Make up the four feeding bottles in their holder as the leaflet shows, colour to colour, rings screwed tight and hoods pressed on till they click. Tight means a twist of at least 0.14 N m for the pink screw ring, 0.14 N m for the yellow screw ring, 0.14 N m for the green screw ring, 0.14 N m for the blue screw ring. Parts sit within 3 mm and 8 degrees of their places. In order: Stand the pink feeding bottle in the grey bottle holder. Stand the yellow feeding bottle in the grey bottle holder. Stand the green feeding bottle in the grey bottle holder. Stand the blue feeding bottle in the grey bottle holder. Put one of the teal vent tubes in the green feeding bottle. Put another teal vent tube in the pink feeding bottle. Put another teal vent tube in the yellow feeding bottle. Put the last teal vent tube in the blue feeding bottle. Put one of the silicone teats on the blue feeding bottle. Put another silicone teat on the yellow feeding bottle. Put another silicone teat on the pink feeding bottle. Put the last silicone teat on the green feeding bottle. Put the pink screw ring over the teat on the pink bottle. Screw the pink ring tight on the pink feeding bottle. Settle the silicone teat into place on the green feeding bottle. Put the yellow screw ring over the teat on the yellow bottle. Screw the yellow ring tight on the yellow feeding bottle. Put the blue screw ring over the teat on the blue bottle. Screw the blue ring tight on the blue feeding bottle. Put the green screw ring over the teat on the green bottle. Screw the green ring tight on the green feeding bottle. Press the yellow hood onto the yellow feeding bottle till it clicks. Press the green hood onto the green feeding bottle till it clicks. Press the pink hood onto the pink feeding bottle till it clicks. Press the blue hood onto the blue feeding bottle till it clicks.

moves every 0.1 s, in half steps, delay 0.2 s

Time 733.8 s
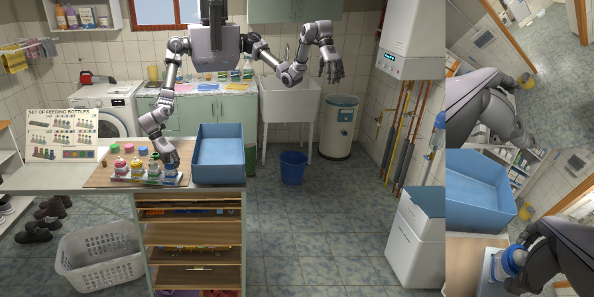C528 R432690566499600500590501457059t515510624i524584625m505584625r489540566l473538559e417645651 L615598591500600500485500599096t515512623i526395624m505394625r484394622l460398603e593615658

R500498500501488498500t501507500i500497500m500499500r500500499l500500499
R500498500501526498500t501515498i500494499m500495498r500500497l500500497
R500502503502568501500t502520497i499490499m500491498
R500500500500598500500i499489499r500500497
R503500500498610499500t502521496i499486498m500489498r500500497l500500498
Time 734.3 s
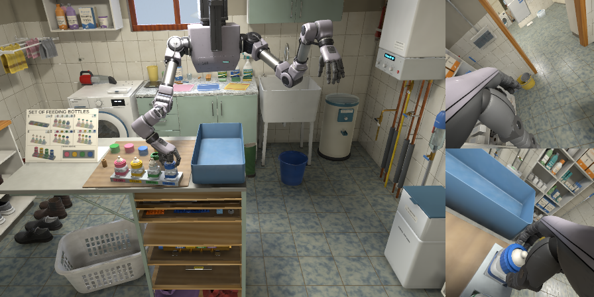C528 R432689566500600500596500472049t514516624i524580625m505579625r489540564l473538557e417645651 L615598591500600500485500599096t515512623i526395624m505394625r484394622l460398603e593615658

R501500498498614499500l500500498
R503500500500614500500r500500497l500500498
R501500498499612502500l500501498
R501500498499612502500r500501497l500501498
R501500498499614502500
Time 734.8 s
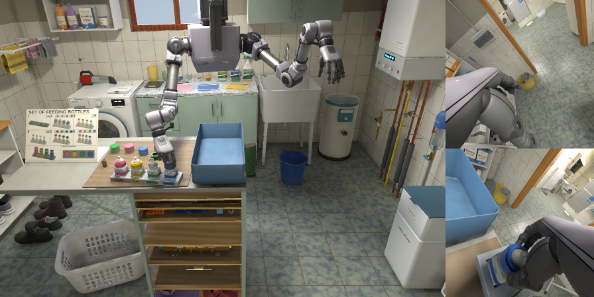C528 R432689566501600501530501405047t514516624i523579625m505578625r489540560l473538554e428657668 L615598591500600500485500599096t515512623i526395624m505394625r484394622l460398603e593615658

R501500498500612503500t503522496r500501498l500501498
R501498498500614503500
R503498497500612503500
R501500496500614503500r500501499l500501499
R500498497500612503500
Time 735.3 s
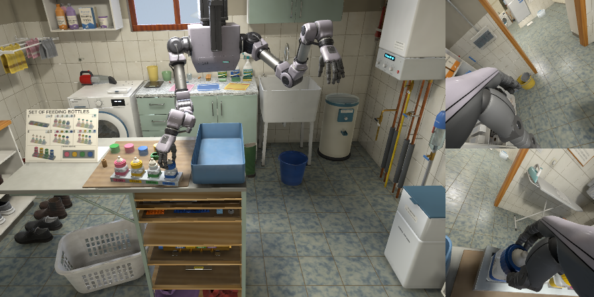C528 R433690566502600500427502432047t514516624i523579625m505578625r488541557l472540551e448654663 L615598591500600500485500599096t515512623i526395624m505394625r484394622l460398603e593615658

R498498499500612503500
R498500499502612504500
R497498497503606503500t503517497i499491499m500493498r500501500
R497498500502584501500t501506500i500497500m500498500r500501500
R496498502502554501500t500499500i500501500m500501500r500499500
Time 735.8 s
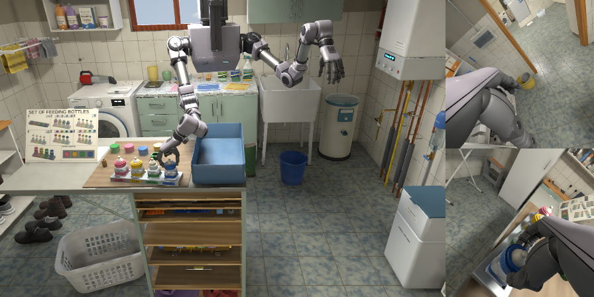C528 R433690565501600499401501516047t514516624i523579625m505578625r488542556l472540551e453635641 L615598591500600500485500599096t515512623i526395624m505394625r484394622l460398603e593615658

R497500503502512501500r500499500
R500498500502474501500i500501500m500501500
R502502501503434500500t501500500i500501500m500501500
R502502501500404500500t500498500i500503500m500503500
R500502503500390500500t500493500i501506500m500507500r500499503l500499502
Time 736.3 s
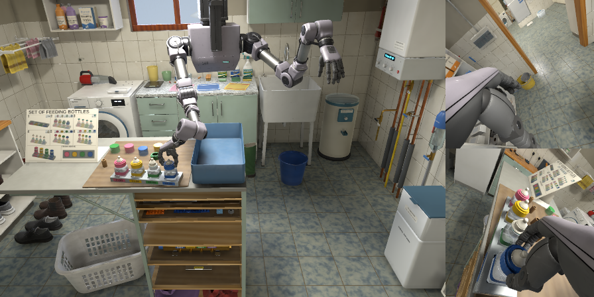C528 R432689565500600500405500533052t514513624i524580625m505580625r488542556l472540551e453635640 L615598591500600500485500599096t515512623i526395624m505394625r484394622l460398603e593615658

R500500503499386502500t501491500i501507500m500508500r500499505l501498505
R500498500499388502500t501494500i500504500m500505500r500499507l501497506
R499500502499386502500t501498500r500499506l500498505
R498500499498388499500t500501500r500499505l500500504
R500500500498388499500
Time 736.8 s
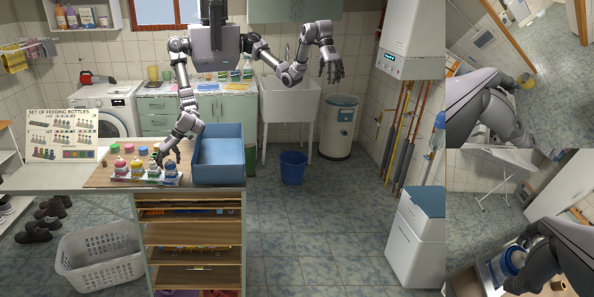C528 R433690566500600501421501439067t515505625i524587625m505588625r489541562l473538556e448654663 L615598591500600500485500599096t515512623i526395624m505394625r484394622l460398603e593615658

R500498500498388499500
R500498500498386499500
R498498499498386499500
R500498500500386497500
R500498500501386496500
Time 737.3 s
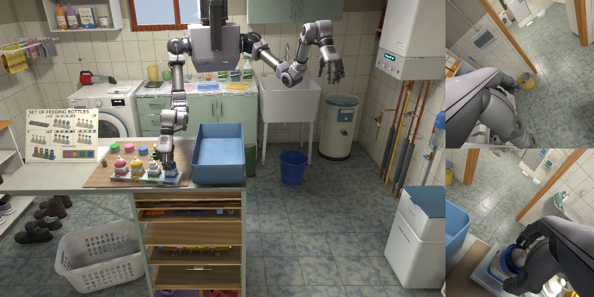C528 R432690566499600500509501400066t515506625i524587625m505588625r489540566l473538559e429657668 L615598591500600500485500599096t515512623i526395624m505394625r484394622l460398603e593615658

R500498497501386496500t500501500i500498500m500498500
R498498499500384497500t500505500i500495500m500495500
R498496499500390497500t500508500i499492500m500492500
R498496499501418496500t500510500i499490500m500490500
R501496498503446497500t500501500i500499500m500499500
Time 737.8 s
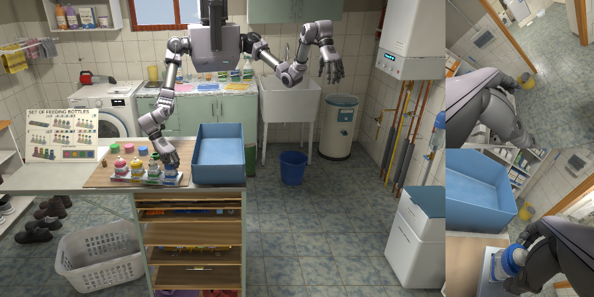C528 R432690566499600499590501457060t515509625i524584625m505584625r489540566l473538559e417646651 L615598591500600500485500599096t515512623i526395624m505394625r484394622l460398603e593615658

R500498500501472498500t500505500i500498500m500498500r500500499
Rt501513498i500494499m500495498r500500497l500500498
R499500502t501522496i499489498m500490497
Rt501519497r500500497l500500497
Rt501521496i499487499m500488498r500500497
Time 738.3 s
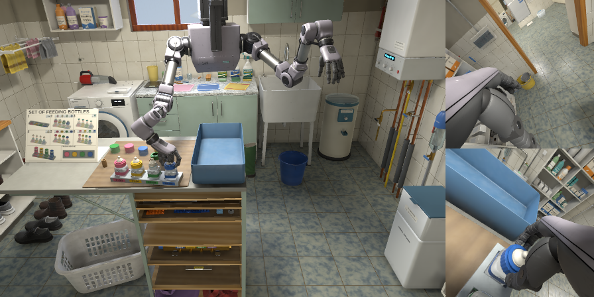C528 R432690566500600500600499490049t515515624i523579625m505579625r489540564l473538558e418640644 L615598591500600500485500599096t515512623i526395624m505394625r484394622l460398603e593615658

R500498500500504500500l500500498
R500498500500516500500r500500497l500500498
R500500500500536500500i499488498r500501497l500500498
R500502500502568501500
R500502500502596501500r500501498l500501498
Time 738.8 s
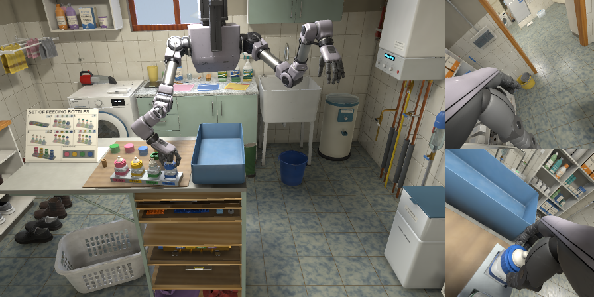C528 R432689566501600500598499482048t514516624i523578626m505579625r489540560l473538555e417643647 L615598591500600500485500599096t515512623i526395624m505394625r484394622l460398603e593615658

R502502501500610500500
R500502500497612500500
R500502500499614502500t503522496r500501499l500501498
R500500500499612502500
R500500500499614502500
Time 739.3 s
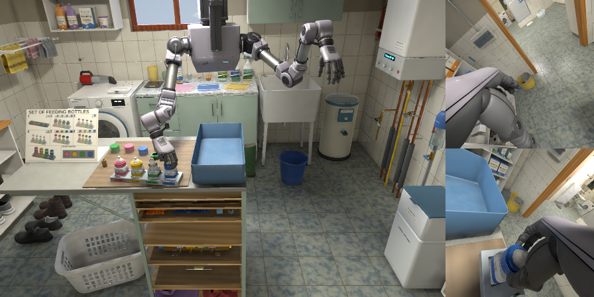C528 R432690566501600501539500408048t514516624i523578625m505578625r488541557l472539552e424656666 L615598591500600500485500599096t515512623i526395624m505394625r484394622l460398603e593615658

R501502498500614503500
R501502498500612503500
R501500498500612503500
R501500498500612503500
R501500498502614504500
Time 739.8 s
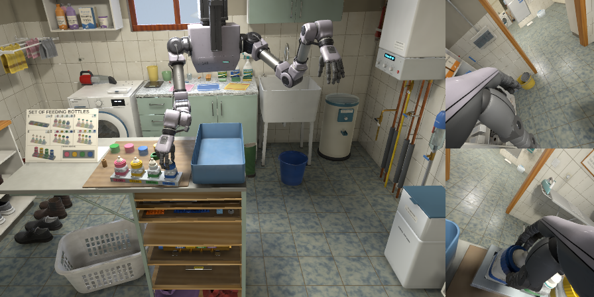C528 R432690566502600500451501413048t515515624i523578625m505578625r488542556l472540551e445656666 L615598591500600500485500599096t515512623i526395624m505394625r484394622l460398603e593615658

R501500498502614504500
R498500499502612501500
R498500499502614501500
R498500499503608503500t502517497i499492499m500492498r500501500
R499498502503586503500t501506500i500497500m500497500
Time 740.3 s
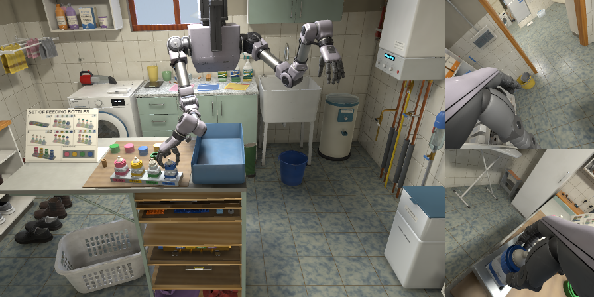C528 R432690565502600499400502496048t515515624i523577625m505578625r488542556l472540551e453641646 L615598591500600500485500599096t515512623i526395624m505394625r484394622l460398603e593615658

R497498503502552501500t501500500i500501500m500501500r500499500
R499500504503510500500t500499500r500499500
R500500500503474500500i500501500m500501500
R502502501501434498500t501500500i500501500m500501500
R502502501500404500500t500498500i500503500m500503500
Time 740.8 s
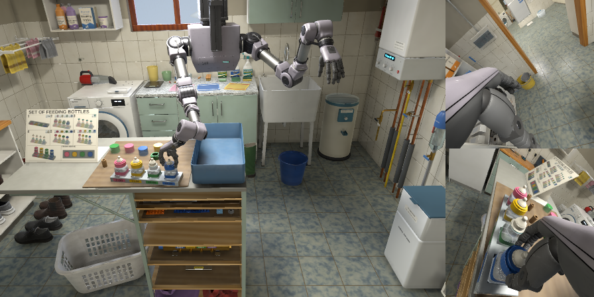C528 R432690565500600500409500542052t514513625i523579626m505580625r488542556l472540551e453630636 L615598591500600500485500599096t515512623i526395624m505394625r484394622l460398603e593615658

R502502504500388500500t500494500i501506500m500506500r500499503l500499502
R500500503499386502500t500493500i501507500m500507500r500499505l500499504
R500498500499388502500t500495500r500498506l500499505
R499500502499386502500t500498500m500502500r500499506l500499505
R497500500498388499500l500499504
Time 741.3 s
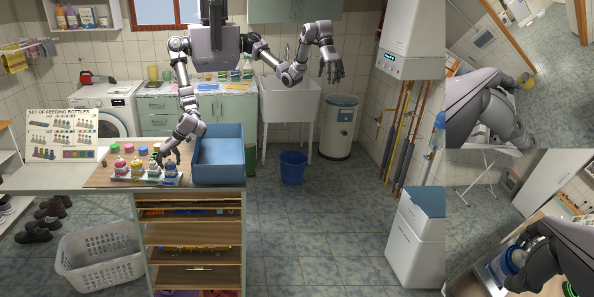C528 R433690565501600501410501457064t515507625i524586626m505586625r489541560l473539554e450651659 L615598591500600500485500599096t515512623i526395624m505394625r484394622l460398603e593615658

R500500500498386499500r500500503l500499503
R500498500498388499500
R500498500498388499500l500500501
R498498499498386499500
R500500500500386497500
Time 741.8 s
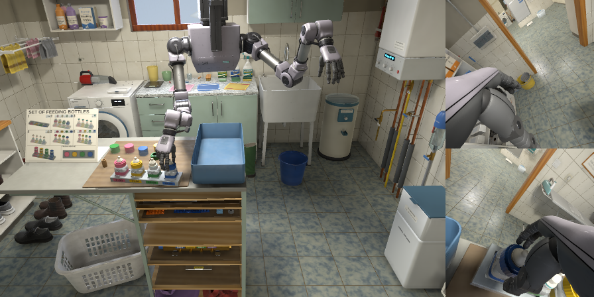C528 R433690566499600501490501401066t515506625i524587626m505587625r489540566l473537559e434658669 L615598591500600500485500599096t515512623i526395624m505394625r484394622l460398603e593615658

R500500500500388497500
R498498499500388497500t500501500i500499500m500498500
R498498499503388497500t500504500i500495500m500495500
R498496499503392497500t500508500i499492500m500492500
R501496498501416496500t500510500i499490500m500490500
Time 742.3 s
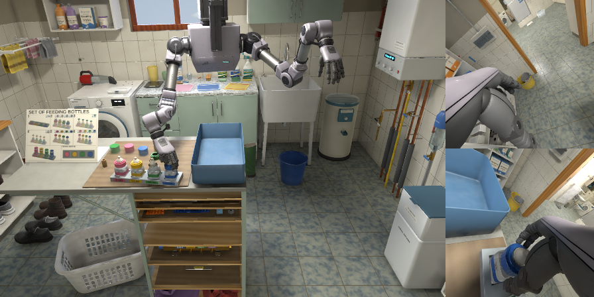C528 R432690566498600500579501439065t515506625i524586626m505586625r489540566l473538559e417649656 L615598591500600500485500599096t515512623i526395624m505394625r484394622l460398603e593615658

R500496500501446496500t500511500i500495500m500495500
R499500502501472498500t500498500i500501500m500495500
Rt500503499i500497499m500497499
R502500501t501511498i499492499m500493498r500501498l500500498
Rt502521496i499489498m500491497r500500497
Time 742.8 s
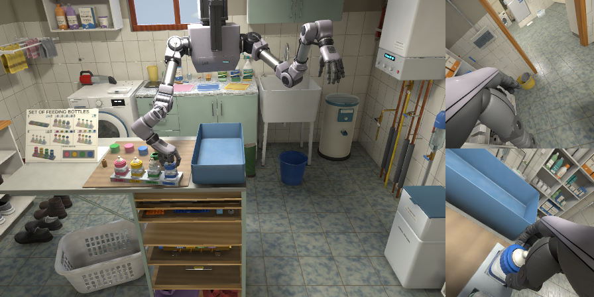C528 R432690566500600499600500490051t515513625i523580626m505578626r489540566l473538559e418640644 L615598591500600500485500599096t515512623i526395624m505394625r484394622l460398603e593615658

Rt501522497i499489499m500490498r500500497l500500497
R500500500500504500500t501523496i499488498m500489497r500500497
R500500500500516500500r500500497l500500498
R500500500500536500500t502522496r500500497l500500498
R500500500500566500500r500500497l500500498
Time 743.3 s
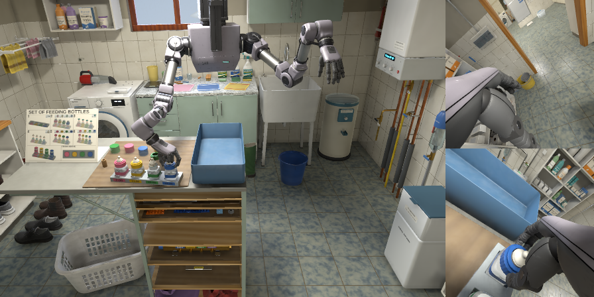C528 R432690566500600500599500488048t514515624i523578625m505577625r489540562l473538556e418641645 L615598591500600500485500599096t515512623i526395624m505394625r484394622l460398603e593615658

R500500500500590500500
R500502500500602500500t503522496r500501498l500501498
R501502498500606500500
R501500498499608502500
R500500500499606502500r500501499l500501498
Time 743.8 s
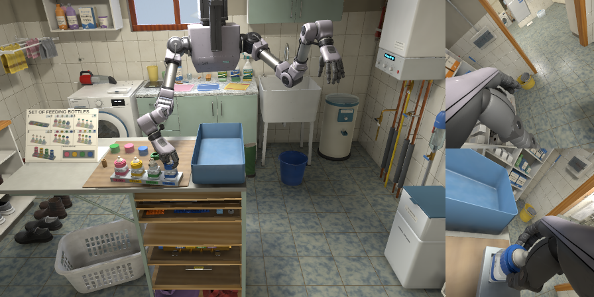C528 R432690566500600501567500426048t514515624i523578625m505577625r488541558l473538553e420654663 L615598591500600500485500599096t515512623i526395624m505394625r484394622l460398603e593615658

R500500500499606502500
R501500498499608502500
R501500498500606503500r500501499l500501500
R501500498500606503500
R501500498500606503500
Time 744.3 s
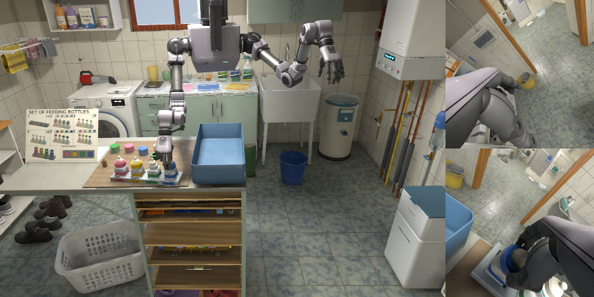C528 R432690566502600500478501402048t514515624i523578625m505577625r488542557l472539551e439658668 L615598591500600500485500599096t515512623i526395624m505394625r484394622l460398603e593615658

R501500498500600503500
R500498497500580503500
R500498497502558504500
R498498499502542504500
R498498499500538503500
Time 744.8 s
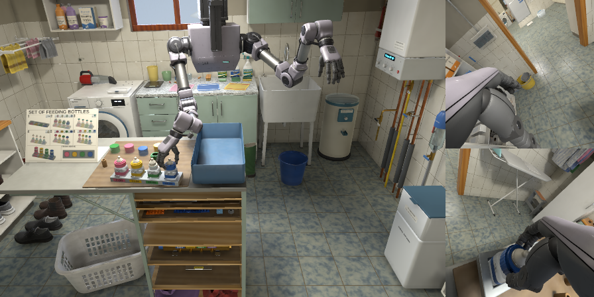C528 R433691566501600500413501451048t514515624i523578625m505577625r488543556l472540551e451651658 L615598591500600500485500599096t515512623i526395624m505394625r484394622l460398603e593615658

R498498499499538502500
R498498499502538501500
R498500499502536501500
R498500499502536501500
R497500500499538502500
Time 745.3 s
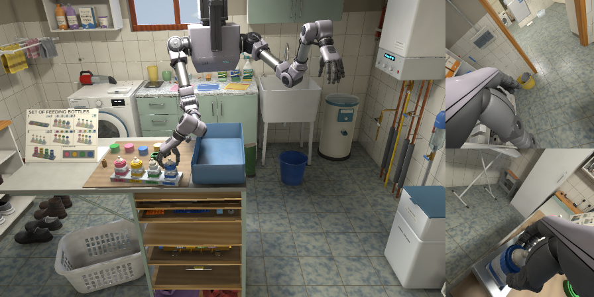C528 R433690565501600500401501484048t514515624i523577625m505577625r488543556l472540551e452645650 L615598591500600500485500599096t515512623i526395624m505394625r484394622l460398603e593615658

R497498500499538502500t505522496
R497498500502538501500
R497500500502536501500
R498500499500528500500
R499500502500520500500
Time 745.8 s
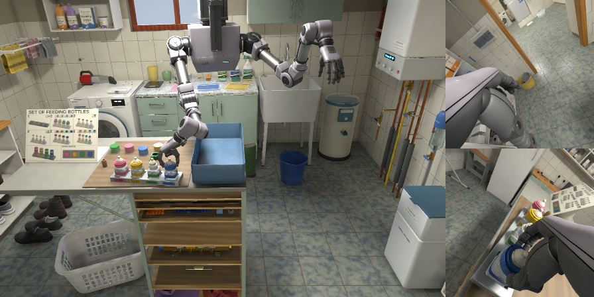C528 R433690565500600500401500517048t514514624i523577625m505576625r488543556l472540551e453637642 L615598591500600500485500599096t515512623i526395624m505394625r484394622l460398603e593615658

R499500502502514501500t507523497
R499500502502512501500
R500500500500498500500
Rt509523496i499490499
hold
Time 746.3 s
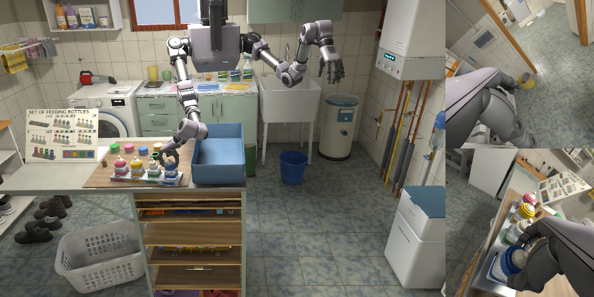C528 R432690565500600500405500531048t511514624i523576625m505576625r488543556l472540551e453634639 L615598591500600500485500599096t515512623i526395624m505394625r484394622l460398603e593615658

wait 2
Rt507519497i499491498m500491498
R500498500t502507500i500497500m500497500
Rt500499500i500501500m500501500
hold
Ri500501500
Rt501500500i500501500m500501500
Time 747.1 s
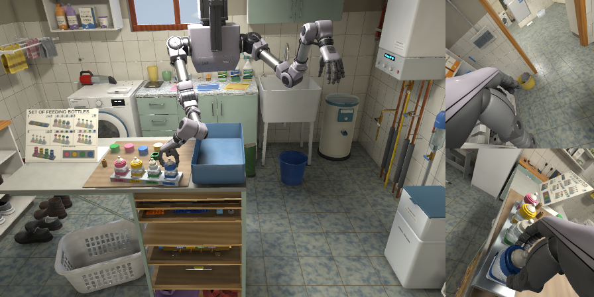C528 R432690565500600500404501528051t512512624i523578625m505578625r488543556l472540551e453634640 L615598591500600500485500599096t515512623i526395624m505394625r484394622l460398603e593615658

Rt501498500i500503500m500502500
R500496500i500502500m500502500
R499478502t501495500i500505500m500505500r500499502l500499502
R496460507500494500500t501494500i501507500m500507500r500499505l500499504
R489450522500474500500t501496500r500499505l500499504
R479454543500454500500m500504500r500499506l500499505
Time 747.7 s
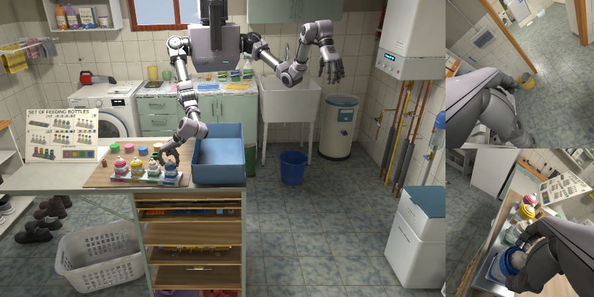C528 R432687565500600499404501528059t514509624i524583626m505582625r488542557l472540552e453636641 L615598591500600500485500599096t515512623i526395624m505394625r484394622l460398603e593615658

R472482558500444500500t501500500r500499505l500499504
R468506562502438501500r500499504l500499503
R467522564502436501500l500499502
R467524564500434500500
R468524562500434500500
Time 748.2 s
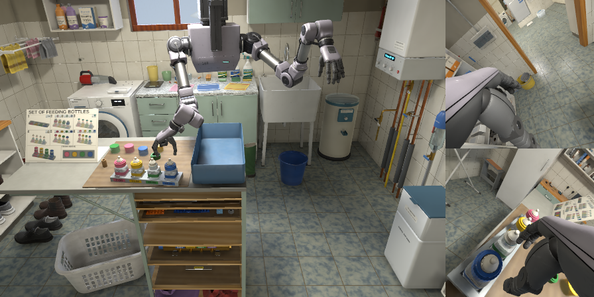C528 R425682579501600500402501478067t515506624i524587626m505587625r489540565l473538559e449654664 L615598591500600500485500599096t515512623i526395624m505394625r484394622l460398603e593615658

R469524561499436502500
R468524562499436502500
R468524565500436500500
R469522561500436500500
R469524561500436500500
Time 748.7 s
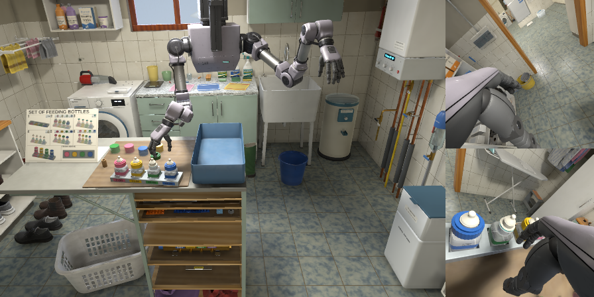C528 R417688596500600500431500427067t515506624i524588625m505587625r489540565l473537560e434664692 L615598591500600500485500599096t515512623i526395624m505394625r484394622l460398603e593615658

R468524559500438500500
R468524559500436500500
R468524562501436498500
R468524562501436498500
R469522561501436498500
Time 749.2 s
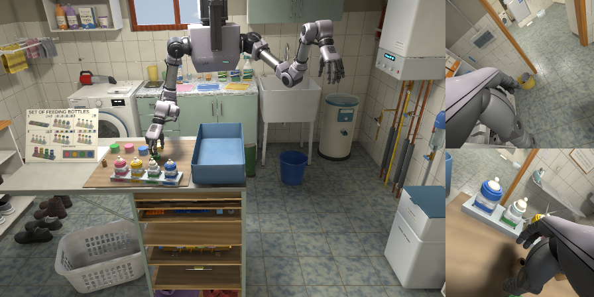C528 R410694610499600500478499402067t515506624i524588625m505587625r489540565l473537560e401658716 L615598591500600500485500599096t515512623i526395624m505394625r484394622l460398603e593615658

R469524558501440498500
R475530545500454497500
R482532527500472497500
R492522512501488498500
R496510505
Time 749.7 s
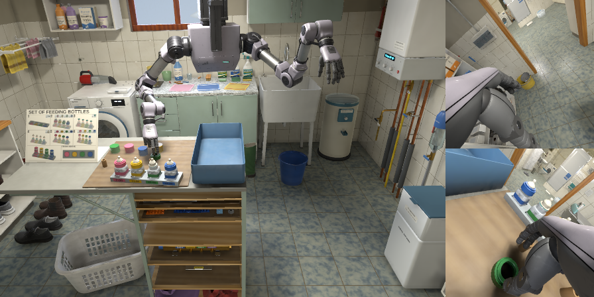C528 R403700624499600499528500404067t515506624i524588625m505587625r489540566l473537560e372635724 L615598591500600500485500599096t515512623i526395624m505394625r484394622l460398603e593615658

hold
R498500499500500500500
R498502499
R498512499
R498524499500498500500
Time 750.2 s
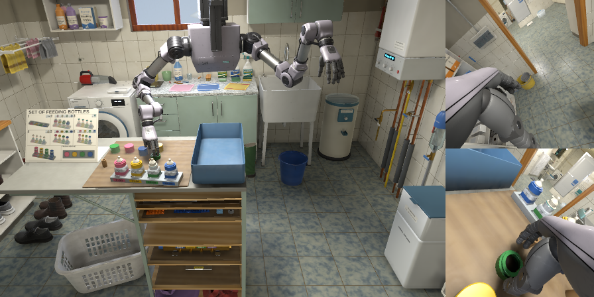C528 R402702625500600500531500405067t515506624i524588625m505587625r489540566l473537560e372635724 L615598591500600500485500599096t515512623i526395624m505394625r484394622l460398603e593615658

R497530497
R496528499t500502500i500499500m500498500
R497518500t500506500i500495500m500495500
R500510500t500509500i499492500m500492500
Rt500511500i499490500m500490500
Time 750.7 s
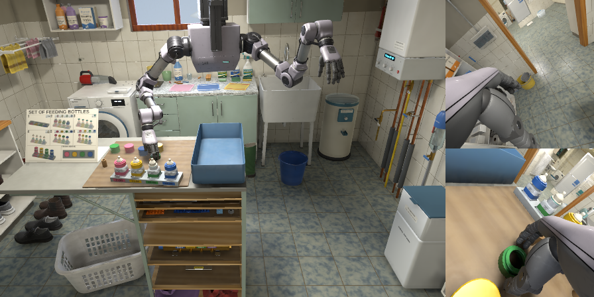C528 R402708624500600500532500405063t515508624i524586625m505585625r489540566l473537560e377639724 L615598591500600500485500599096t515512623i526395624m505394625r484394622l460398603e593615658

Rt500501500i500497500m500499500
Rt500506500i500498500m500498500l500500499
Rt501514498i500495499m500495498r500500497l500500498
Rt502522496i499490498m500490497l500500497
Ri499490499r500500497
R500496500t501521496i499487499m500488498r500500497l500500498
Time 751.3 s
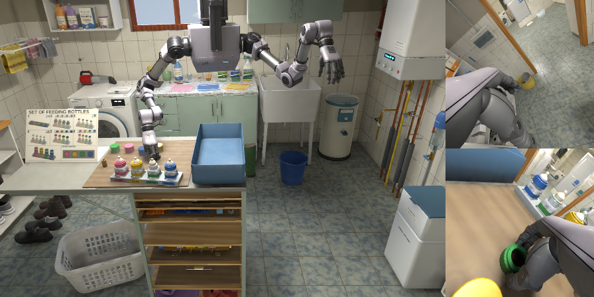C528 R402709624500600500532500405048t515516624i523580625m505579625r489540563l473537558e377640724 L615598591500600500485500599096t515512623i526395624m505394625r484394622l460398603e593615658

R500476497500498497500l500500498
R499454489500492497500r500500497l500500498
R504430461500478500500t502521496i499488498r500501497l500500498
R512420431500464500500
R517418404500450500500r500501498l500501498
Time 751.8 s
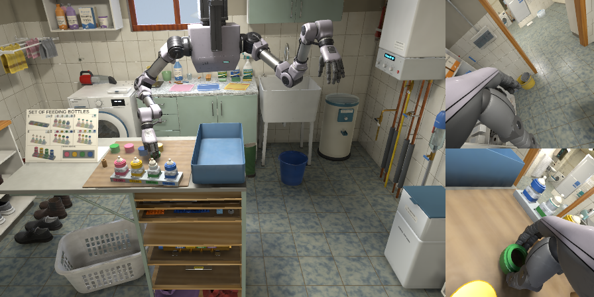C528 R402701621500600500538500408048t515516624i523579626m505578625r489540559l473537554e369633719 L615598591500600500485500599096t515512623i526395624m505394625r484394622l460398603e593615658

R516428392500442500500
R518432387500438500500
R519430385500438500500r500501499l500501499
R521430383500438500500
R521436389500440500500
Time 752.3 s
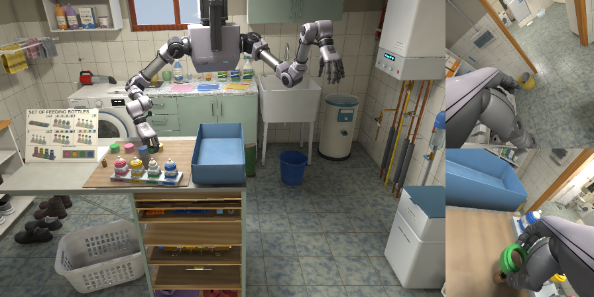C528 R406683597500600500575500434048t515516624i523579625m505578625r488541557l473538552e374638687 L615598591500600500485500599096t515512623i526395624m505394625r484394622l460398603e593615658

R520450393500442500500r500501499l500501499
R518472405500448500500
R513516442500466500500
R507554480
R500570500
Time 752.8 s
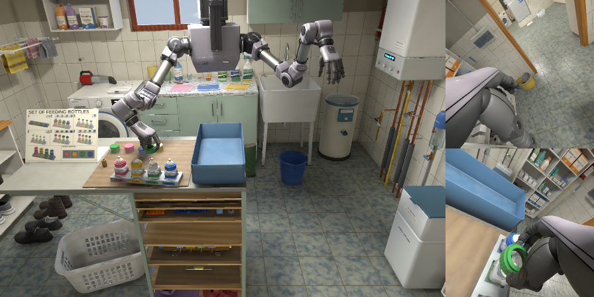C528 R411672569502600500598498480048t515516624i523579625m505578625r488543556l472540551e398636649 L615598591500600500485500599096t515512623i526395624m505394625r484394622l460398603e593615658

R499556502
R498530499
hold
hold
hold
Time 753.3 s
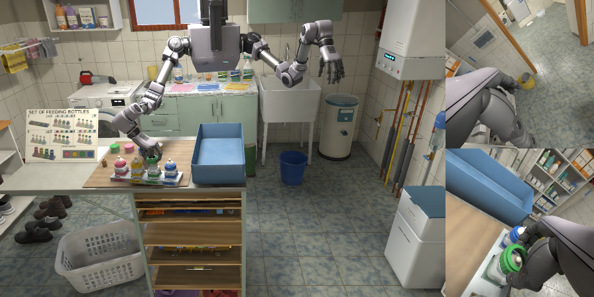C528 R411684569501600500598499481048t515516624i523579625m505578625r488543555l472540551e402638649 L615598591500600500485500599096t515512623i526395624m505394625r484394622l460398603e593615658

R500510500500500503500
R498520499
R500524500
R500522500
R500514500
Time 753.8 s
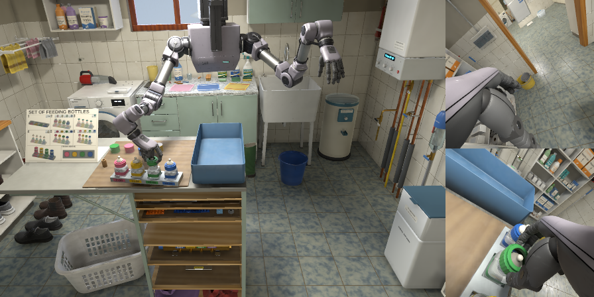C528 R411686569500600500598500481048t515516624i523579625m505578625r488543555l472540551e403638649 L615598591500600500485500599096t515512623i526395624m505394625r484394622l460398603e593615658

R500506500
hold
R500502500502500501500
hold
hold
